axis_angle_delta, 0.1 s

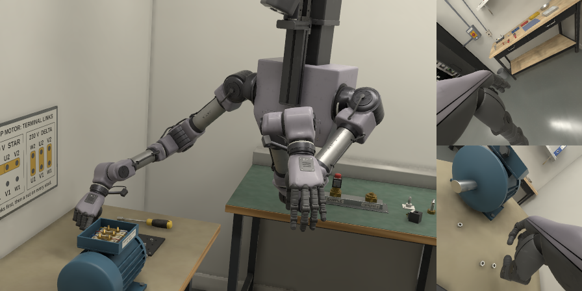R 445 -541 84, 15 -12 -98, 91 39 9, 11, tips 16 28 109, 22 65 110, 5 43 74, -11 40 66, -27 38 60. L 564 262 422, 0 0 -100, -80 -61 0, 96, tips 15 12 123, 26 -105 124, 5 -106 125, -16 -106 122, -40 -102 103. Base. Camera 1650 746 883, -81 -53 -26, -56 83 7

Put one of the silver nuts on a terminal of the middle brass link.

right position: -0.6 -0.8 -4.0; rotation: 0.56 0.79 0.24 8.4; gripper: 1.1; thumb: 0.0 0.0 0.0; index: 0.0 0.0 0.0; middle: 0.0 0.0 0.0; ring: 0.0 0.0 0.0; little: 0.0 0.0 0.0
left position: 0.0 0.0 0.0
base: 0.0 0.0 0.0
